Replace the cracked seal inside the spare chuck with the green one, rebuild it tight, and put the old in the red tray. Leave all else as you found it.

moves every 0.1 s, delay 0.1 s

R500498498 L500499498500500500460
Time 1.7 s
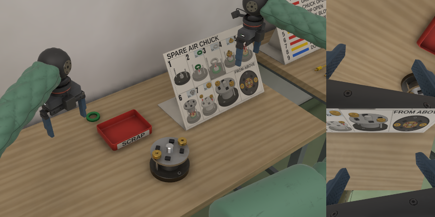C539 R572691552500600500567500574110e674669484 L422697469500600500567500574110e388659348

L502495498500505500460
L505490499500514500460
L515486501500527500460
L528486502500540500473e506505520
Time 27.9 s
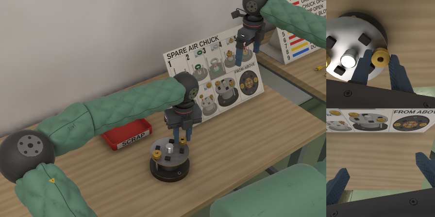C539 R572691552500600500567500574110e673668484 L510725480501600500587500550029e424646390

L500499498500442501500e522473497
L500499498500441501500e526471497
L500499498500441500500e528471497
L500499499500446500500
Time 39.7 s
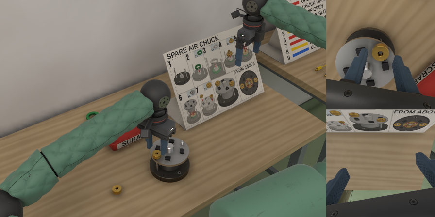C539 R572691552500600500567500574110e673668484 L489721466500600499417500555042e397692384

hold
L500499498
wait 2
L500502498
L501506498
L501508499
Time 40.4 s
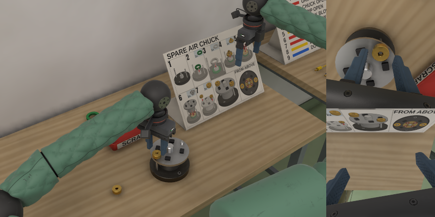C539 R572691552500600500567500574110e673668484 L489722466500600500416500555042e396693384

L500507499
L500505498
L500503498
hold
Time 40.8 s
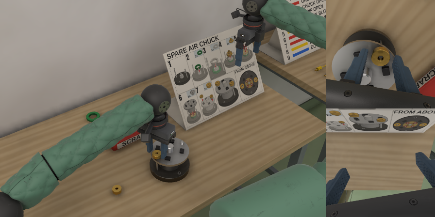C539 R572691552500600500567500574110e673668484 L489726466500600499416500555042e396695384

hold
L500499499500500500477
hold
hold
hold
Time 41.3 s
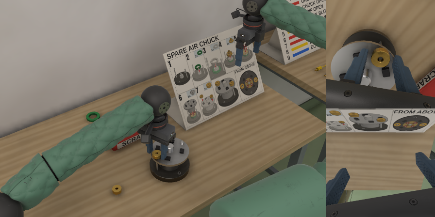C539 R572691552500600500567500574110e673669484 L489726466500600499416500555034e396695385

hold
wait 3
L500498498501479500500
L500498498501457500500e501491499
L500498498500447500500
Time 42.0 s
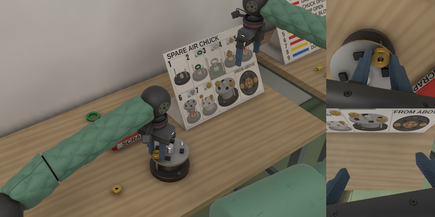C539 R572691552500600500567500574110e673668484 L489726466500600500407500536029e396693384

L500498498500445500500e503484499
L500498499500444500500
L500498499500445500500
L500498499500445500500e504485500
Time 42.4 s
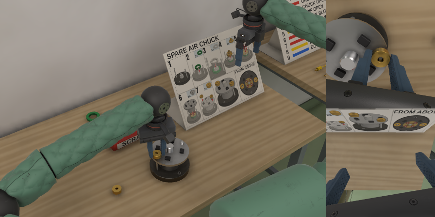C539 R572691552500600500567500574110e674668484 L489726466500600500406500465029e396688382

L500498499500443500500
L500498498500444500500e505482499
L500498498500445500500
L500498498500444500500e507479499
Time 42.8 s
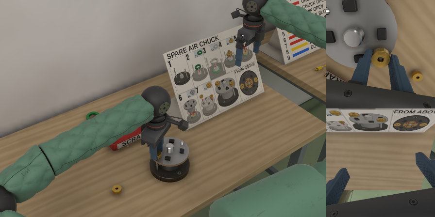C539 R572691552500600500567500574110e674668484 L489726466500600500464500407029e396680380

L500498498500445500500
L500498498500444500500e507481499
L500498498500445500500
L500498498499443500500e509478499
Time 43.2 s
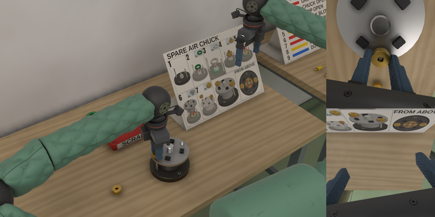C539 R572691552500600500567500574110e674668484 L489726466500600501546500411029e398671377

L500498498499443500500
L500498498500445500500e511478499
L500498498500444500500
L500498498500443500500e514476499
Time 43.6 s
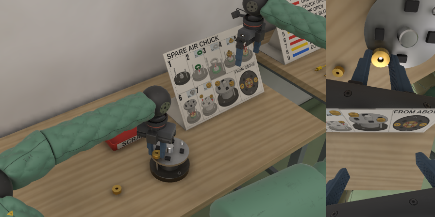C539 R572691552500600500567500574110e674668484 L489726466500600500597500476029e401660375

L500498498500443500500
L500498498500441500500e517473499
L500498498500441500500
L500498498500441500500e521471499
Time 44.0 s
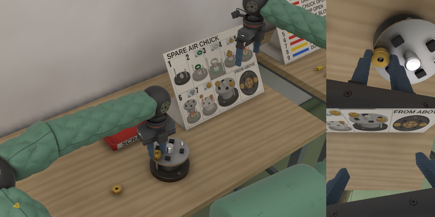C539 R572691552500600500567500574110e673668484 L489726466500600500581500558029e407648372

L500498498499442500500
L501498498499442501500e526470500
L500498498499444501500
L500498498500460501510e521480501
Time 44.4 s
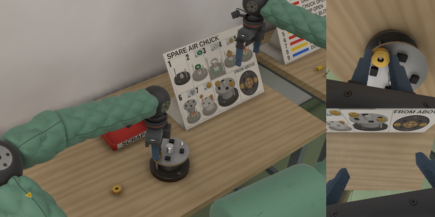C539 R572691552500600500567500574110e673668484 L489726466501600500506500600029e415634369

L500498498500497500509
L500498498500530500500e488520510
L500498498500549500500
L500499499500557500500e480534514
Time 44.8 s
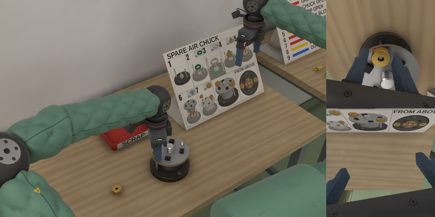C539 R572691552500600500567500574110e673668484 L489726466500600500494500600039e417632368

L500499499500560500500
L501498499500558500500e483534513
L501499498500558500500
L500499499500558500500e487532512
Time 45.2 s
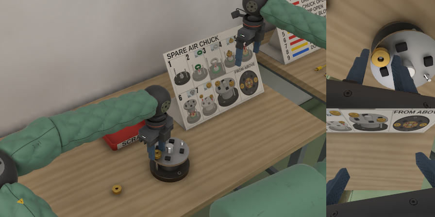C539 R572691552500600500567500574110e673668484 L489726466500600500579500561038e406650372

L500499499500558500500
L500499499500556500500e490530511
L500499498500556500500
L500499498500555500500e493527510
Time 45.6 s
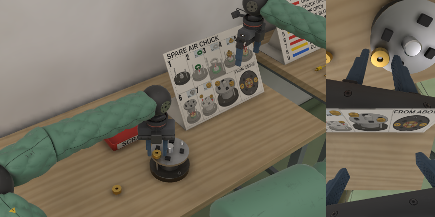C539 R572691552500600500567500574110e673668484 L489726466500600500599500489038e402659375

L500499499500555500500
L500499499501555500500e495525509
L500499498501555500500
L500498498500556500500e497524510
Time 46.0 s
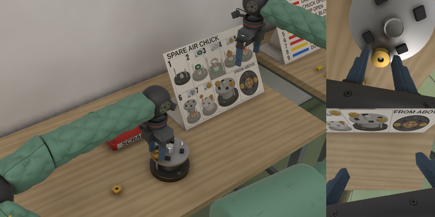C539 R572691552500600500567500574110e673668484 L489726466500600500558500418038e399670377

L500499499500556500500
L501499499500555500500e499523510
L501499498500556500500
L500498498500556500500e500521509
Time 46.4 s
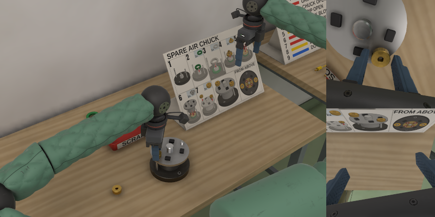C539 R572691552500600500567500574110e674668484 L489726466501600500477500403038e397679380

L500499499501555500500
L500499499501555500500e501519508
L500499498500555500500
L500499498500556500500e502517508
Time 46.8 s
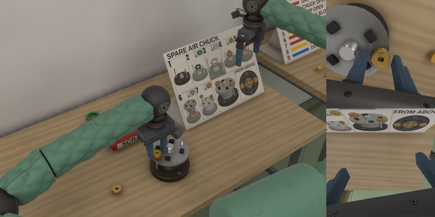C539 R572691552500600500567500574110e674668484 L489726466501600500412501452038e396687382

L501499499501557500500
L501499499501557500500
L500499499500546500481
L500499498500525500500
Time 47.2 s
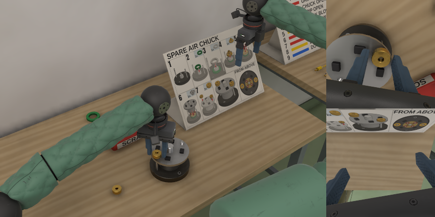C539 R572691552500600500567500574110e674668484 L489726466501600500406501535038e396695384

L500498498500507500500
hold
hold
hold
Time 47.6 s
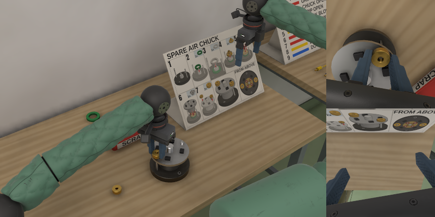C539 R572691552500600500567500574110e674668484 L489726466500600500416500555029e396697385

L500498498500479500500e502493501
L500498498500457500500
L500498498500447500500e502486499
L500498498500445500500
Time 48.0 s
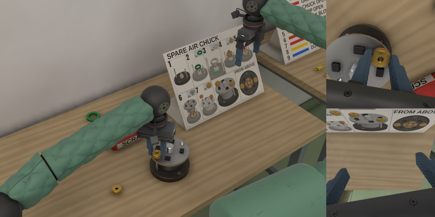C539 R572691552500600500567500574110e674668484 L489726466501600500402501518029e396694384

L500498498500443500500e503484499
L500498498500443500500
L501498498500443500500e504484499
L501498498500443500500
